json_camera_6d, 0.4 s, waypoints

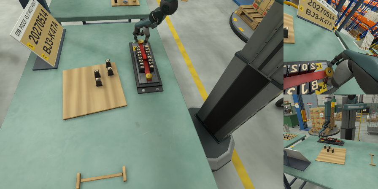R -5 -285 842, -9 66 75, -80 -49 34, 19, tips 12 24 124, 18 71 125, 6 45 66. Base. Camera 555, 4 -60 -80
{"arm": {"position": [-0.005, -0.285, 0.842], "rotation": [-0.590, 0.571, -0.570, -0.802, -0.494, 0.336], "gripper": 0.019, "thumb": [0.012, 0.024, 0.124], "index": [0.018, 0.071, 0.125], "middle": [0.006, 0.045, 0.066]}, "base": [0.000, 0.000, 0.000]}

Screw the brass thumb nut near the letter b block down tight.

{"arm": {"position": [-0.006, -0.285, 0.842], "rotation": [-0.590, 0.571, -0.571, -0.802, -0.493, 0.336], "gripper": 0.003, "thumb": [0.001, 0.037, 0.124], "index": [0.030, 0.058, 0.124], "middle": [0.006, 0.045, 0.069]}, "base": [0.000, 0.000, 0.000]}
